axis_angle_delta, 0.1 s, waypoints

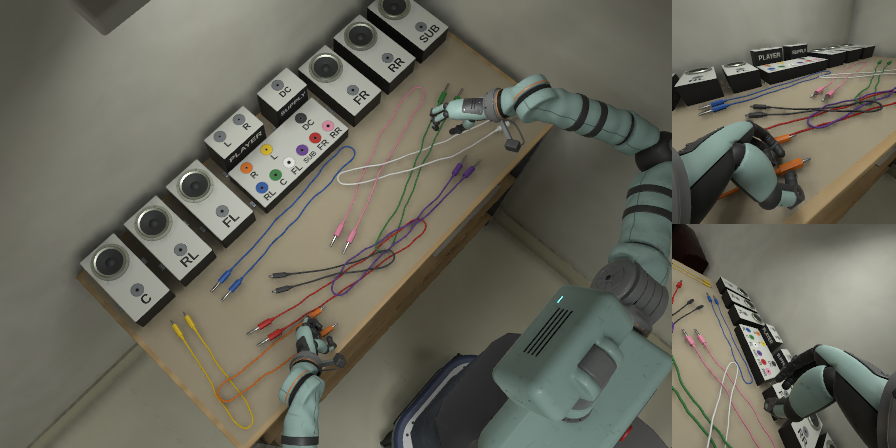R 560 -314 228, 22 13 -97, 84 48 25, 23, tips 13 22 105, 18 57 105, 4 57 105. L 480 135 12, -18 -59 -79, -98 17 10, 13, tips 14 -21 91, 14 -57 92, 5 -36 62. Base. Camera 289 304 1421, 23 -25 -94, -73 -68 0

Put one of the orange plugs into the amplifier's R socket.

right position: 0.0 0.0 -0.1; rotation: -0.81 -0.48 -0.34 0.3; thumb: 0.0 0.0 0.0; index: 0.0 0.0 -0.1; middle: 0.0 -0.1 0.0
left position: 0.0 -0.2 -0.7; rotation: -0.22 -0.97 0.00 3.0; gripper: 1.1; thumb: 0.0 -0.1 -0.1; index: 0.0 0.0 0.0; middle: 0.0 0.0 0.0
base: 0.0 0.1 0.0
